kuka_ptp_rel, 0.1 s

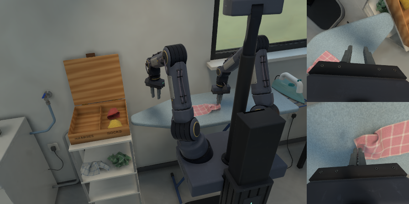R joints -29 35 -29 106 -2 44 15, 447 -160 938, 0 5 -100, 15 99 5, 2. L joints -39 27 -52 94 1 65 -54, 461 261 1050, 0 0 -100, 70 71 0, 32. Torso joints 539. Base. Camera -699 456 1745, 84 -13 -53, -19 -98 -7

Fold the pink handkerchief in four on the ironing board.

R: PTP_REL {A1 -0.17, A2 0.34, A3 -0.12, A4 0.14, A5 -0.04, A6 -0.33, A7 0.45}
R: GRIP(5.6)
L: PTP_REL {A1 -1.49, A2 1.63, A3 0.24, A4 0.35, A5 1.12, A6 -0.83, A7 4.07}
